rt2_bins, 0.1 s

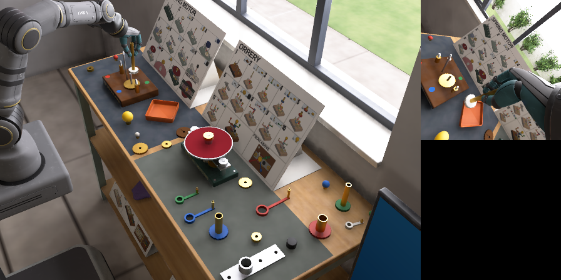R 513 198 235, -1 0 -100, 95 32 -1, 3, tips 13 30 104, 20 45 105, 5 47 106. Base. Camera 41 -1087 1043, 38 64 -66, 86 -52 0

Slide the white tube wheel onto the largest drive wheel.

0 131 146 128 128 128 135 255 128 128 128 128 128 128 128 128 128 128 128 128
